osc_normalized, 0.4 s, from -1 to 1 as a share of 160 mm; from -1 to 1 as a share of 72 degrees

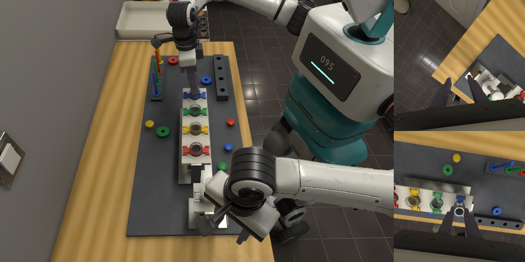R 452 -206 181, -14 5 -99, -34 -94 1, 29. L 548 268 195, 0 0 -100, 47 -88 0, 50. Base. Camera 691 401 777, -23 -57 -79, -93 36 2

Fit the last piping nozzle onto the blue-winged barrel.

[0.001, 0.000, -0.027, 0.000, 0.000, 0.000, 0.35, 0.000, 0.000, 0.000, 0.000, 0.000, 0.000, 0.22, 0.000, 0.000, 0.000]
